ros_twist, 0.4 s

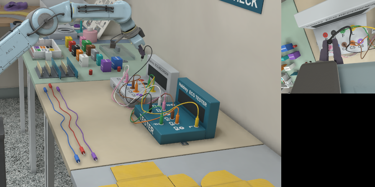R 281 -721 182, 3 -52 -85, -100 4 -5, 11. Base. Camera -1291 -114 659, 87 -34 -37, -34 -94 8

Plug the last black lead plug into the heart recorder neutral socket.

twist: {linear: {x: -0.008, y: -0.031, z: -0.157}, angular: {x: -0.26, y: 0.13, z: 0.13}}
gripper: {position: 0.000}
cmd_vel: {linear: {x: 0.000, y: 0.000}, angular: {z: 0.000}}
